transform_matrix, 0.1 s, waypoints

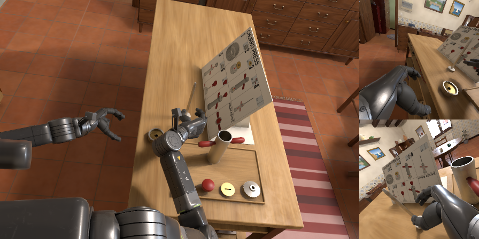R 519 -451 106, 93 -6 -37, -7 -100 -1, 33, tips 15 23 125, 24 71 126, 6 71 125, -10 41 66, -21 39 59. L 490 -190 51, -5 -76 -65, -100 9 -2, 80, tips 15 0 124, 23 -94 126, 6 -94 125, -10 -40 66, -21 -39 60. Base. Camera -114 -191 888, 59 -21 -78, -12 -98 17
right matrix: 0.372 -0.074 0.925 0.519 -0.041 -0.997 -0.063 -0.451 0.927 -0.015 -0.374 0.106; gripper: 0.033; thumb: 0.015 0.023 0.125; index: 0.024 0.071 0.126; middle: 0.006 0.071 0.125; ring: -0.010 0.041 0.066; little: -0.021 0.039 0.059
left matrix: -0.077 -0.996 -0.054 0.490 -0.646 0.091 -0.758 -0.190 0.759 -0.023 -0.650 0.051; gripper: 0.080; thumb: 0.015 0.000 0.124; index: 0.023 -0.094 0.126; middle: 0.006 -0.094 0.125; ring: -0.010 -0.040 0.066; little: -0.021 -0.039 0.060
base: 0.000 0.000 0.000

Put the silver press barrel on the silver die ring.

right matrix: 0.466 0.191 0.864 0.523 0.109 -0.981 0.158 -0.461 0.878 0.020 -0.478 0.133; gripper: 0.063; thumb: 0.015 0.007 0.125; index: 0.024 0.086 0.126; middle: 0.006 0.086 0.125; ring: -0.010 0.041 0.065; little: -0.021 0.039 0.060
left matrix: -0.060 -0.996 -0.067 0.484 -0.636 0.090 -0.767 -0.231 0.770 -0.003 -0.639 0.052; gripper: 0.078; index: 0.023 -0.093 0.126; middle: 0.006 -0.093 0.125
base: 0.001 0.001 0.001
